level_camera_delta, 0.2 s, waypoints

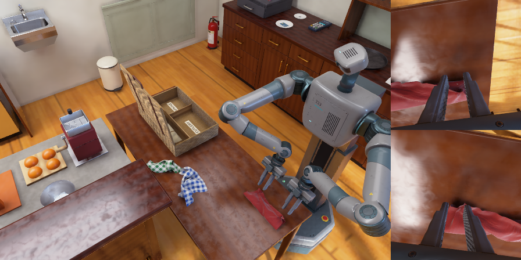R 356 1359 894, -32 92 -22, 58 0 -82, 29. L 459 1357 746, -33 92 -22, 57 0 -82, 28. Base. Camera 1403, -1 71 70, 100 1 0

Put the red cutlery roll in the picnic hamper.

R501485503504500495500 L503487502504500495500 B500501500
